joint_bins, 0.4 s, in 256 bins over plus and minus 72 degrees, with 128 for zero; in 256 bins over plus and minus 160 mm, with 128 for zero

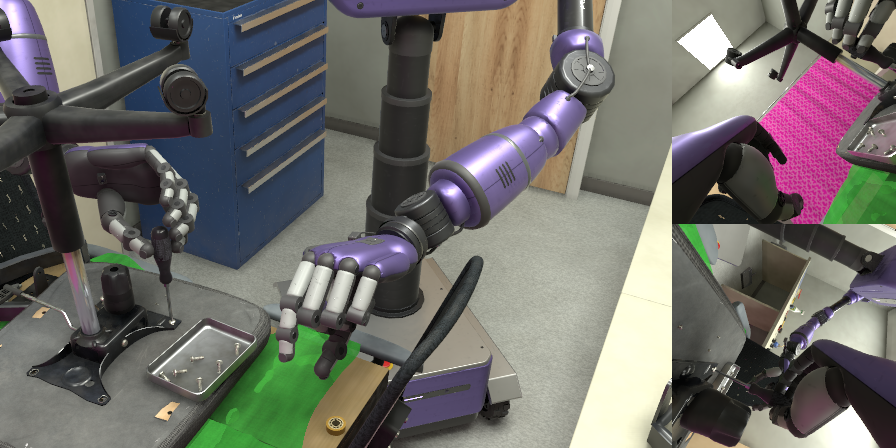R joints -8 101 -53 101 -137 -65 120, 533 -665 910, 96 20 -21, -19 98 7, 26, tips 27 55 218, 37 107 220, 7 108 219, -21 102 213, -48 106 191. L joints 59 -15 -92 49 119 19 -68, 812 -475 845, 55 -51 -66, -27 64 -72, 45, tips 27 -33 218, 27 -132 220, 11 -76 130, -17 -70 116, -37 -68 104. Torso joints 507. Camera 1647 -705 1605, -81 26 -52, 29 96 2

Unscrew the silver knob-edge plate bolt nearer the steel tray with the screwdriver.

133 131 116 148 164 136 99 16 128 128 128 128 128 128 128 128 128 128 128 128 128 128 128 128 128 128 128 128 128 128 68 128 128 128 128 128 128 128 128 128 128 128 128 128 128 128 128
